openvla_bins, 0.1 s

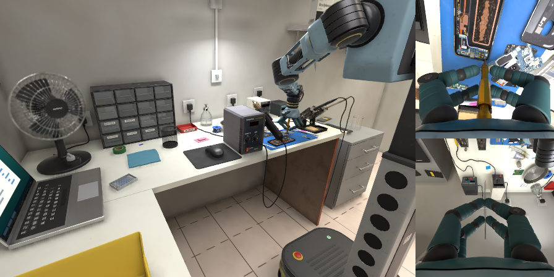R 584 -436 1129, -25 57 79, -89 20 -42, 0, tips 19 -7 130, 19 6 130, -19 9 130, -19 -7 131. L 457 -44 1186, 2 92 38, -66 -28 70, 13, tips 19 14 109, 19 -15 109, -19 -14 109, -19 14 109. Base. Camera 1214, -2 -92 -39

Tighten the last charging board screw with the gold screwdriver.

128 128 128 128 128 128 0 128 128 128 128 128 128 128 128 128 128 128 128 125 128 129 128 89 112 30 128 128 128 128 128 128 128 128 128 128 128 128 128 128 128
